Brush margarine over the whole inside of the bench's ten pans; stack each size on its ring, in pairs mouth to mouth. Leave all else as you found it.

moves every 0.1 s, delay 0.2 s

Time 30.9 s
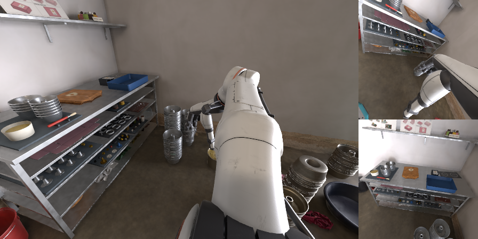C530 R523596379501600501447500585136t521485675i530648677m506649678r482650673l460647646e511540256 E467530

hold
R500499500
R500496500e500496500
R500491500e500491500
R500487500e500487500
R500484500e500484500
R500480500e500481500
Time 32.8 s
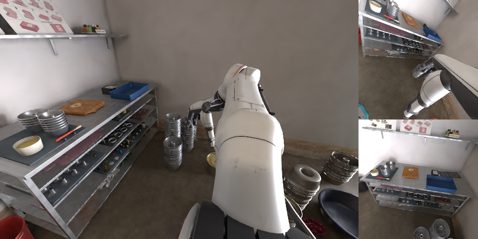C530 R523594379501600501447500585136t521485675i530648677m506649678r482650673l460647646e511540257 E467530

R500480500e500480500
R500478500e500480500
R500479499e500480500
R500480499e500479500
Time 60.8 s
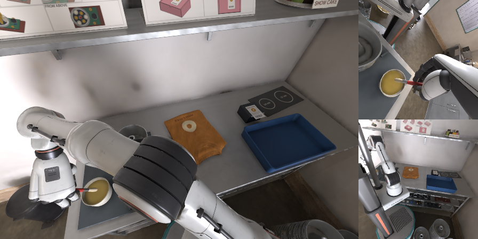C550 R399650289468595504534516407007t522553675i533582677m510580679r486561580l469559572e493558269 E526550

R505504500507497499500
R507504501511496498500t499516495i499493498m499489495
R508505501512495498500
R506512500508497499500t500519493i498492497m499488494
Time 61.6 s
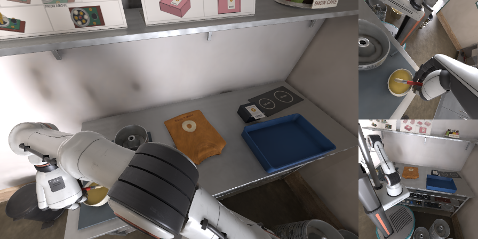C550 R402658291471594518540529413007t521553675i533582677m510580679r486561580l469559572e493555265 E526550

R488503486t500515495i499494498m499489495
R485500483i499495498
R485499483t501516495i499494498
R487499485
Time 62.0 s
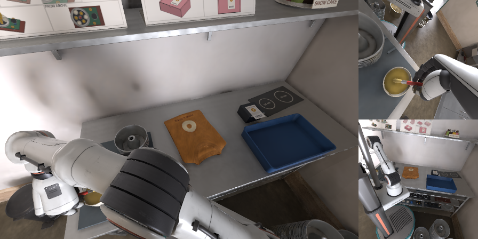C550 R398661287471594518540529413007t521553675i533581677m510581680r486561580l469559572e490558264 E526550

R489497488t501515495i499495498
R495488494t501517494i498494498m498487494
R501479501t501516495m499488495
R506474509498500501500t501515495i499494498m499489495
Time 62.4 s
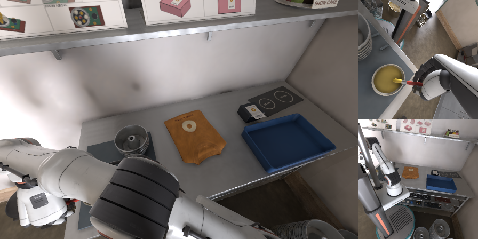C550 R392660280471594518540529413007t521553675i533582677m510581680r486561580l469559572e487561262 E526550

R509475516497501502500t501516495
R513479528495503504500
R519482539493505505500t500515495
R524486547492506506500t500516495
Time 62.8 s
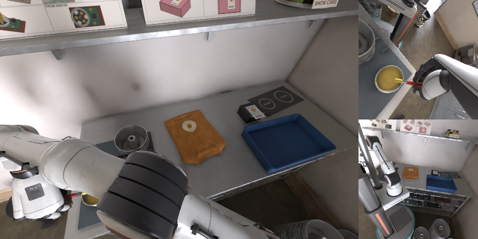C550 R394650285469594516539528412007t521553675i533582677m509581680r486561580l469559572e490558263 E526550

R525489548491506507500t501519493i498492497m499487494
R526490547491506508500t501521492i498491496m499486493
R527490546492506509500t501522492i498490497m499485493
R529486543493507509500
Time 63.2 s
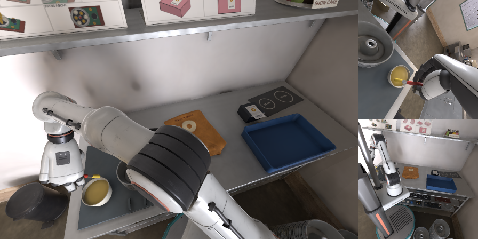C550 R403644304460592507528519406007t521553675i533582677m509580680r486561580l469559572e498555272 E526550

R530482541494507509500i498490497
R532479539495507509500
R532478537496507508500
R534481535496507508500
